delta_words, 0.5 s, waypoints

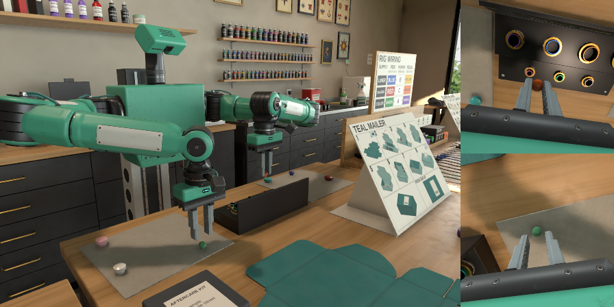R -73 342 649, 0 100 1, -77 1 -64, 27. L 102 282 918, 1 100 0, -77 1 -64, 18. Base. Camera 1250, 0 24 97, 100 2 0

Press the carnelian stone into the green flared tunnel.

R right 0 L left 49 down 27 near 27 tipaway 0 close 17 B500500500
